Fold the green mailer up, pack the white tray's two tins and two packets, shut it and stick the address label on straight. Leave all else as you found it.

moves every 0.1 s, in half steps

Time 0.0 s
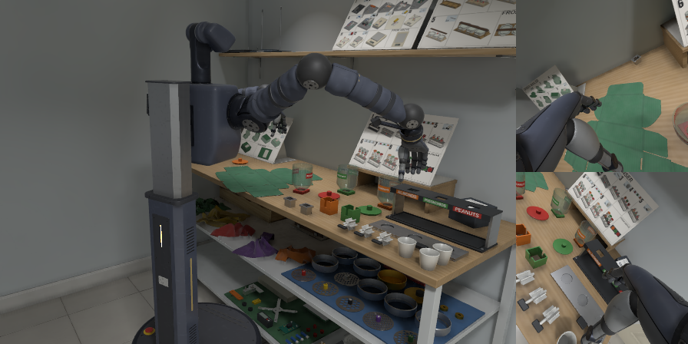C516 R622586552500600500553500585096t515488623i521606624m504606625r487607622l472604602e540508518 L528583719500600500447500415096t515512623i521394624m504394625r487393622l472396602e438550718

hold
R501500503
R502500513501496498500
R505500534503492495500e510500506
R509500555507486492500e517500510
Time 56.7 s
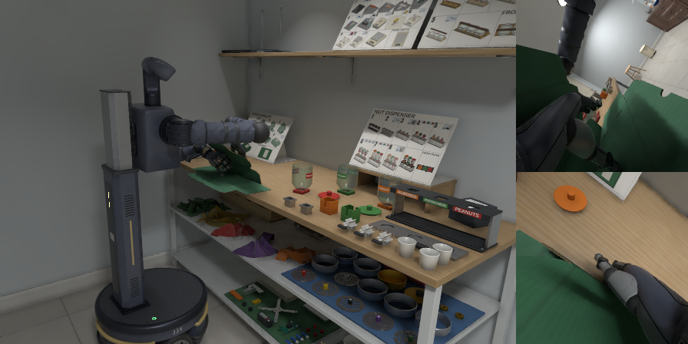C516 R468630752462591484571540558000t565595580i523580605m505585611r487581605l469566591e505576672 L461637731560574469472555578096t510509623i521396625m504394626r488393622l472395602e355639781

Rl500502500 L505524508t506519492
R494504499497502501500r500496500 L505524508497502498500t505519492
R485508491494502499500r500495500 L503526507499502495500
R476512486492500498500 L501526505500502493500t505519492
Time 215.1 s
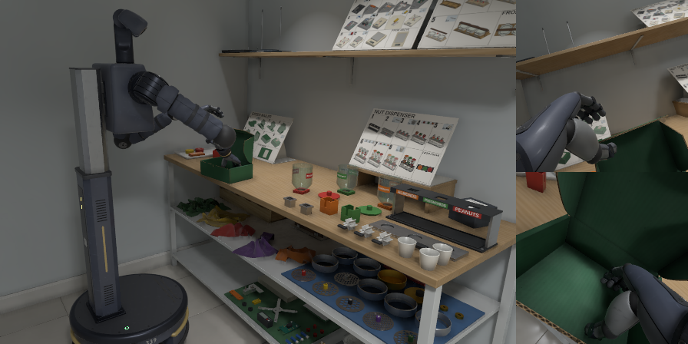C516 R466643743486599509565502576075t515502624i521593625m504592625r487592621l472594608e470575642 L451575764579561507450571451050t516486625i521421625m504421625r487420622l473418609e330602753

hold
L502500501
Rm499502502 L502498501
hold
hold
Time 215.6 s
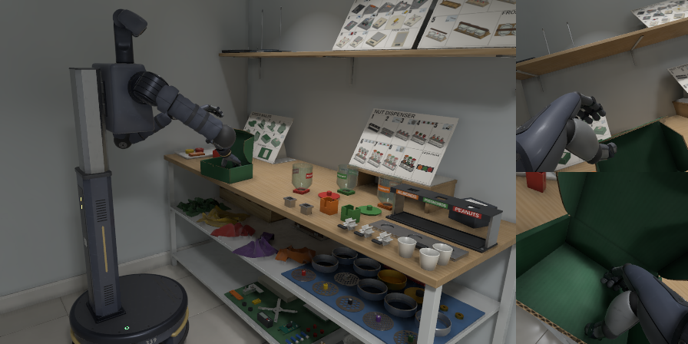C516 R466643743486599509565502576075t515502624i521592625m504592625r487592621l472594608e470575642 L451575764579561507450571451050t516486625i521421625m504421625r487420622l473418609e330602753

hold
R489508510492506502500m499502503 L474524512498498515500t499507500i500492500m500492500r500492500l500492500
R481496528490510497500 L442544523495496532500t499516500i500484500m500484500r500484500l500485497
R471492548490512494500 L430550528495498536500t500522499i500481500m500477500r500477500l499482494
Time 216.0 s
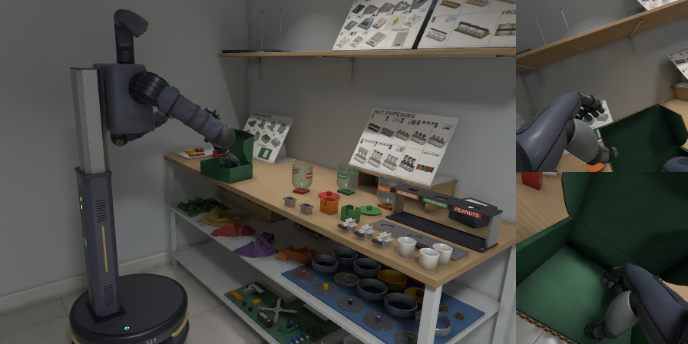C516 R464642747489599506569503572076t515502624i521592625m503594627r487592621l472594608e469576646 L442581767569572507441562449072t515496625i521409626m504409626r487408622l473407608e324599757

R467492559490512489500m501502501e468498581 L430550528495498536500t500520498i500481499m500480500r500484499l500489495
R467492562490514485500m501499499e461494588 L430550523496496537500r500490499l500492496
R474494555490514485500m501498498 L432548520496498537500r500495499l500495497
R495496539495510490500m501498498 L433550523493498538500m500499500r500497500
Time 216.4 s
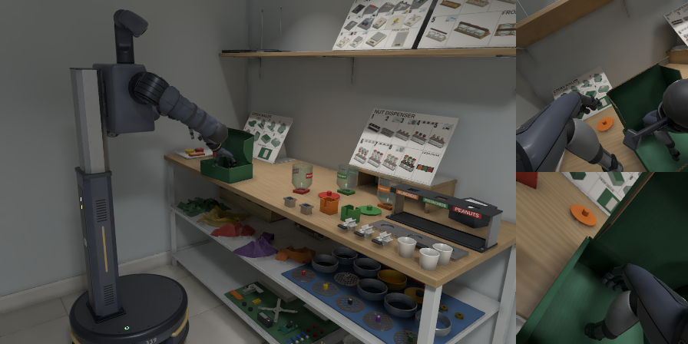C516 R458641759499600499576501565076t515502624i521592625m504593626r487592621l472594608e460575665 L426593772546588505427542446096t515512623i521394624m504393625r487394621l473397603e311590766

R517500522499506497500 L432548524493496538500
R528500512500506500500 L433550523496496537500
R528500508500508500500 L434550521496498537500e465446528
R522500506 L433552523495498536500
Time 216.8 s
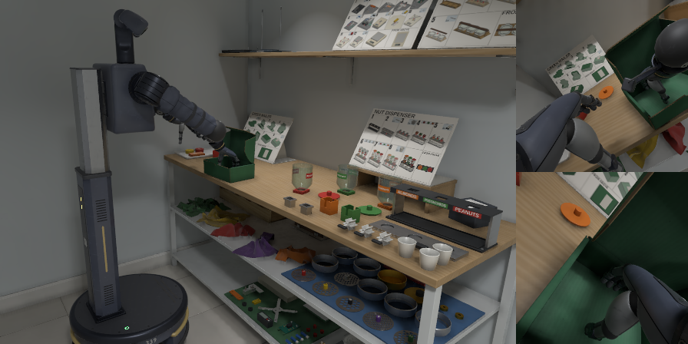C516 R464641762500600499579501561075t515502624i521592625m504592626r487592621l472594608e458574669 L410605777520598502420517443096t515513623i521394624m504393625r487393622l473397603e302578772

R516500505501504498500 L434550524495498536500
R500500496501504498500 L446542519496498530500
R487500487 L464528513497498521500
R488500488 L481514505
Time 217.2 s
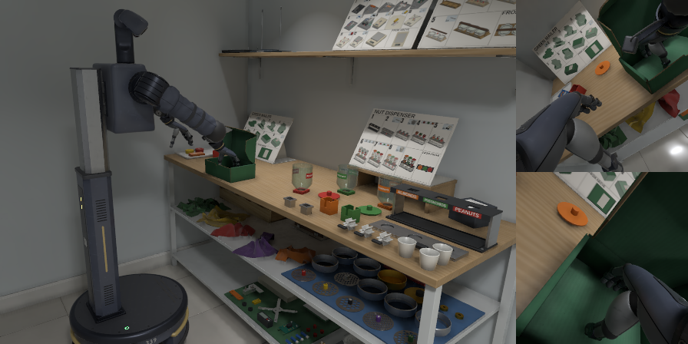C516 R464641761500600500580500560075t515502624i521592625m504592626r487592621l472594608e458574668 L399612781501600499419501441096t515513623i521394624m504393625r487393622l473397603e298571776

L495504501501500503500
hold
hold
L500500500
hold
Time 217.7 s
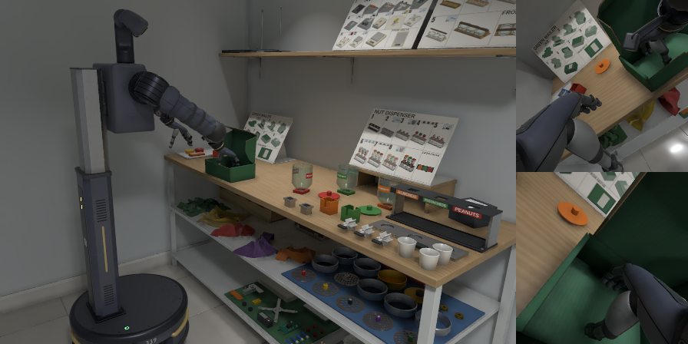C516 R463641761501600500580500560075t515502624i521592625m504592626r487592621l472594608e458575668 L398613781500600500419500441096t515513623i521394624m504393625r487393622l473397603e298570776

R498476496
R492432493e527474493
R485408482500494500500e540466480
R473410463499484502500e545470464
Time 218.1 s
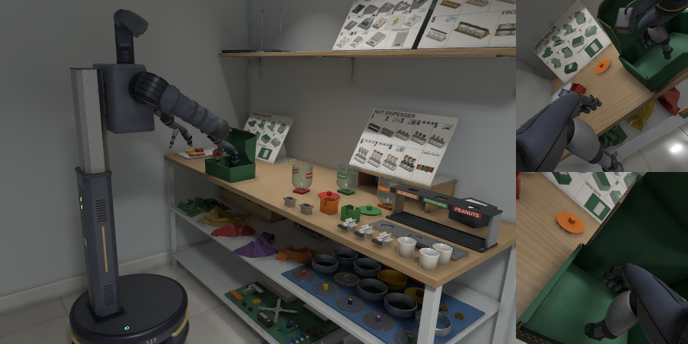C516 R461628759501600500579499561075t515502624i521592625m504592626r487592621l472594608e463570666 L398613781500600499419500441096t515513623i521394624m504393625r487393622l473397603e298570776

R466428444499474502500e546476446
R465450426499468502500e547482430
R470472410499466502500e544488415
R482486398499468502500e541488401
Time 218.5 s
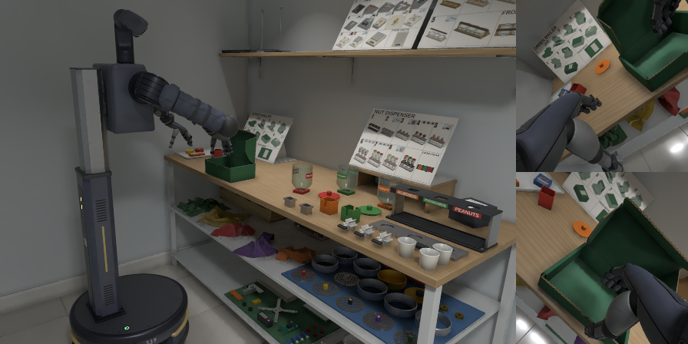C516 R454617743500600500564500577075t515502624i521592625m504592626r487592621l472594608e473566651 L398613781500600500419500441096t515513623i521394624m504393625r487393622l473397603e298570776

R494492394499470502500e535486391
R500496391499472502500e529480385
R501498389499474502500e521474384
R501498389499474502500
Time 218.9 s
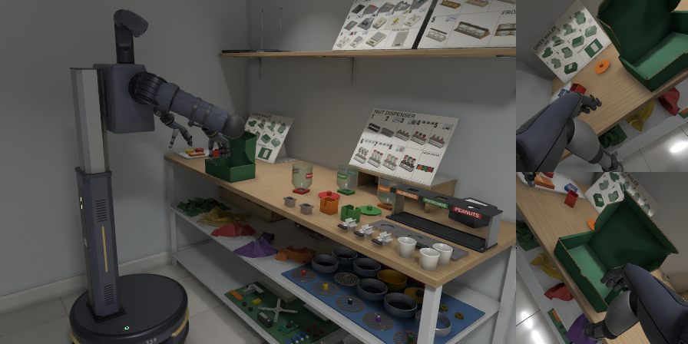C516 R454615720500600500546500589075t515502624i521592625m504592626r487592621l472594608e480562626 L398613781500600499419500441096t515513623i521394624m504393625r487393622l473397603e298570776

R500498391497474501500
R502498392497474501500
R504498404499478502500
R502498427500484500500
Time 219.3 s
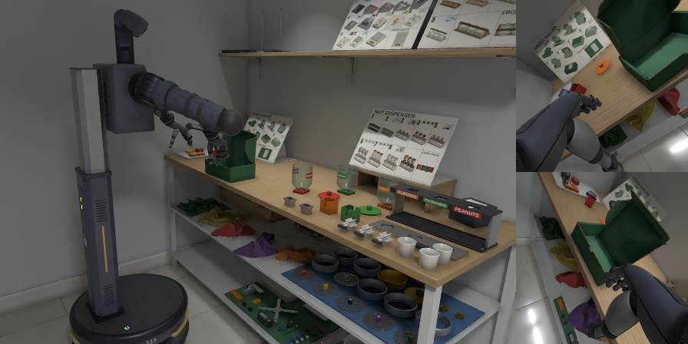C516 R454615697500600500529500596075t515502624i521592625m504592626r487592621l472594608e478554600 L398613781500600500419500441096t515513623i521394624m504393625r487393622l473397603e298570776

R499498455500490500500
R500500484
R501500498499498502500
hold
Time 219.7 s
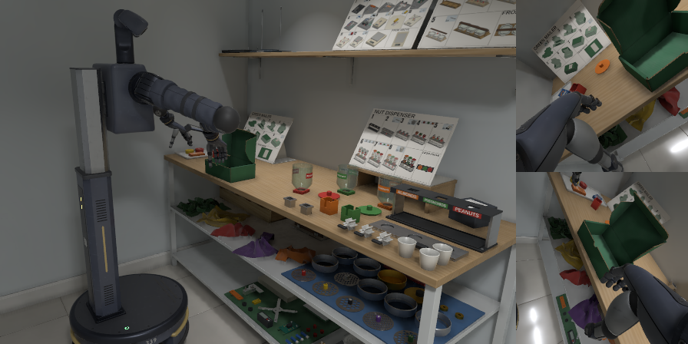C516 R454614691500600500524500597075t515502624i521592625m504592626r487592621l472594608e476551593 L398613781500600500419500441096t515513623i521394624m504393625r487393622l473397603e298570776

hold
Le503516490
Le505544468
R500500500 L500500500e509562454
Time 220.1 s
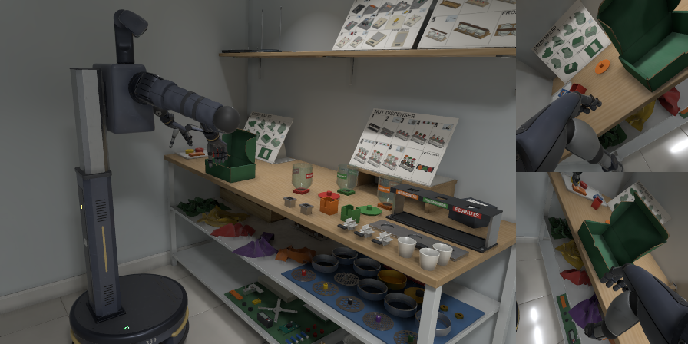C516 R454614691500600500524500597075t515502624i521592625m504592626r487592621l472594608e477551593 L398613781500600499419500441096t515513623i521394624m504393625r487393622l473397603e298575773

Le515564448
Le521566442
Le525566438
Le531562437
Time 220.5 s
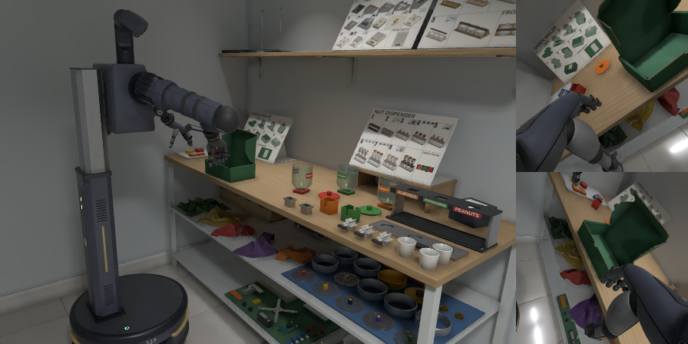C516 R454614691500600500524500597075t515502624i521592625m504592626r487592621l472594608e477551593 L398613781500600499419500441096t515513623i521394624m504393625r487393622l473397603e302589760

Le537558438
Le543554437
Le548548436
Le551542435
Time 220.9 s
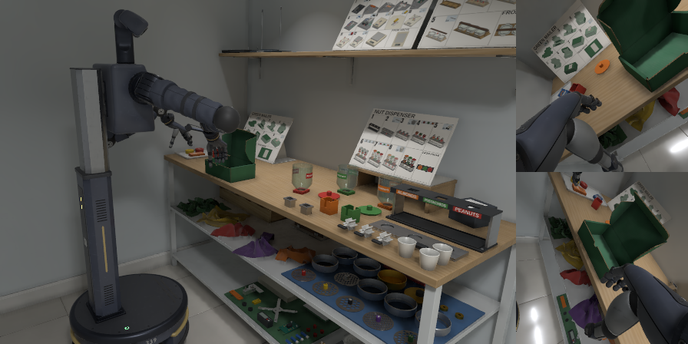C516 R454614691500600500524500597075t515502624i521592625m504592626r487592621l472594608e477551593 L398613781500600499419500441096t515513623i521394624m504393625r487393622l473397603e311601746

Le552536440
hold
Le512506488
hold
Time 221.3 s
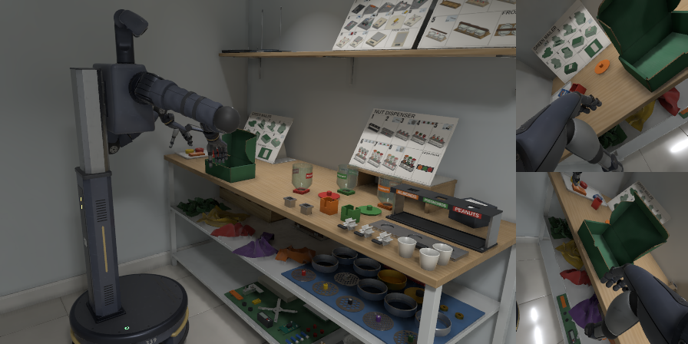C516 R454614691500600500524500597075t515502624i521592625m504592626r487592621l472594608e477551593 L399613781500600500419500441096t515513623i521394624m504393625r487393622l473397603e318606738

hold
hold
B500500501
B499500506
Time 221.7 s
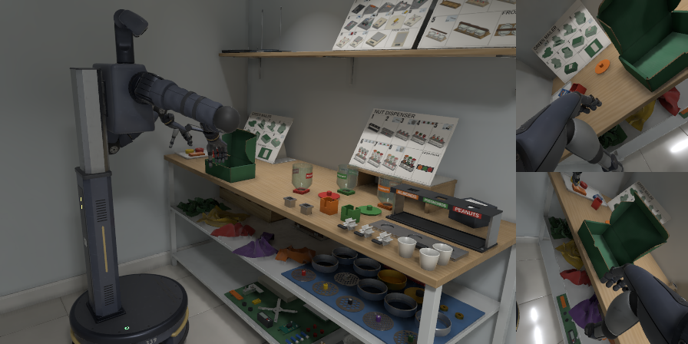C516 R454614691500600500524500597075t515502624i521592625m504592626r487592621l472594608e477551593 L398613781500600500419500441096t515513623i521394624m504393625r487393622l473397603e318606737

B499500515
B498500526
R499500502 L497500501 B497500536
B496500545
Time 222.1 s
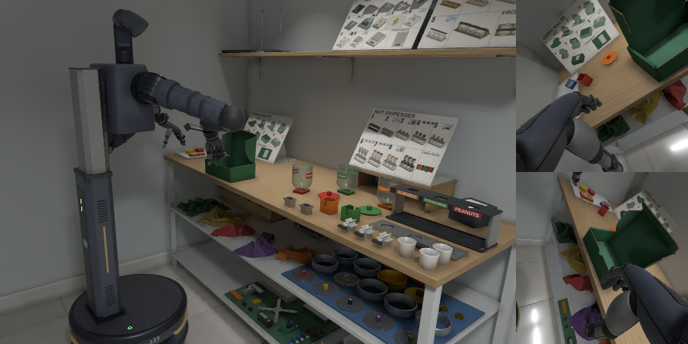C516 R450614699500600500515500599075t515502624i521592625m504592626r487592621l472594608e480551601 L386613784500600500425500434096t515513623i521394624m504393625r487393622l473397603e312606734

L497500501 B495500553
R499500502 B495500560
B494500566
B494500571
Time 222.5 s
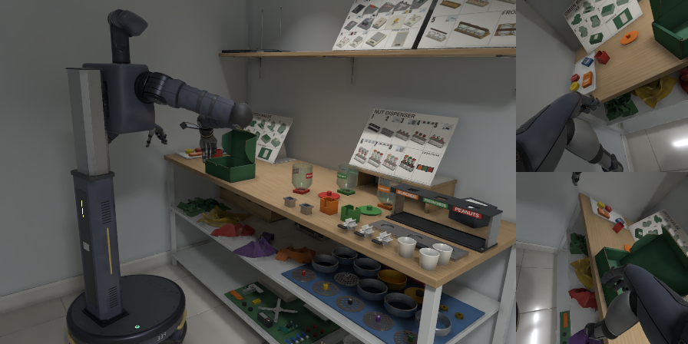C516 R439615715500600500496500600075t515502624i521592625m504592626r487592621l472594608e487552623 L360613786500600500439500421096t515513623i521394624m504393625r487393622l473397603e297606723

L498500499 B493500574
R498498499 L498500499 B493500577
R498498499 B493500579
B493499579
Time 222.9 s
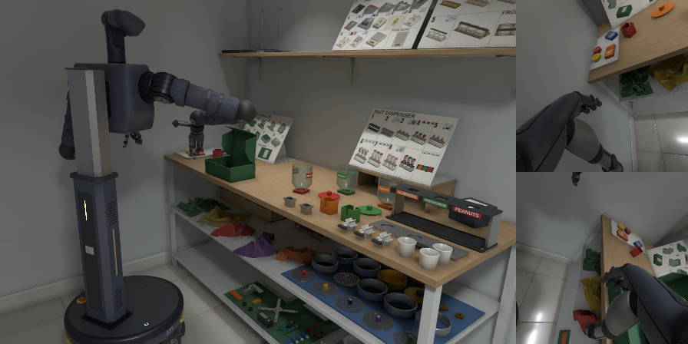C516 R421614730500600500472500596075t515502624i521592625m504592626r487592621l472594608e490552653 L328613781500600500459500409096t515513623i521394624m504393625r487393622l473397603e282606705

B493499577
B494499574
B494500570
B494500564
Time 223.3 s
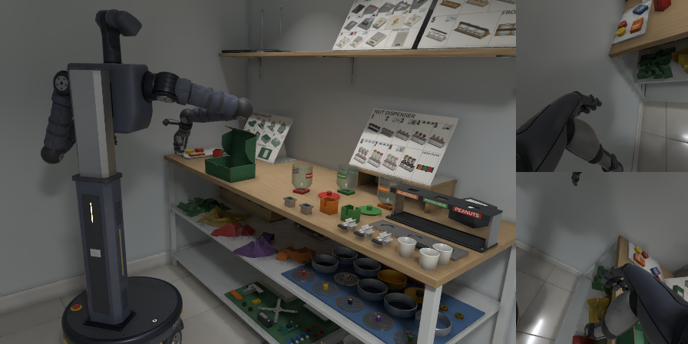C516 R402614741500600500451501587075t515502624i521592625m504592626r487592621l472594608e486552682 L300613769500600500480500402096t515513623i521394624m504393625r487393622l473397603e272606685

B495500558
B496500551
L502500501 B496500542
B497500533
